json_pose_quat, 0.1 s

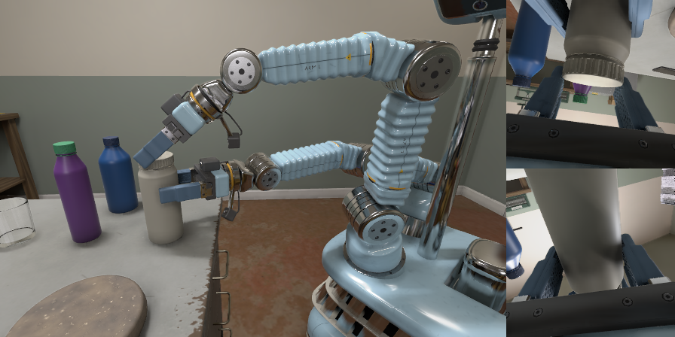R 276 643 111, 21 98 1, -98 21 0, 70. L 282 656 182, 44 63 -64, -81 58 0, 62. Camera -192 785 312, 74 -58 -34, -62 -79 0
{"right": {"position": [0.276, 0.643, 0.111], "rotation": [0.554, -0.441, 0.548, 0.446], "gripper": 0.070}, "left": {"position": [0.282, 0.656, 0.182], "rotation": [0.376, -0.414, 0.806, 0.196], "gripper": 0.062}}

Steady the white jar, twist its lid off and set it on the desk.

{"right": {"position": [0.276, 0.643, 0.110], "rotation": [0.551, -0.443, 0.551, 0.444], "gripper": 0.061}, "left": {"position": [0.281, 0.655, 0.182], "rotation": [0.356, -0.490, 0.762, 0.230], "gripper": 0.052}}
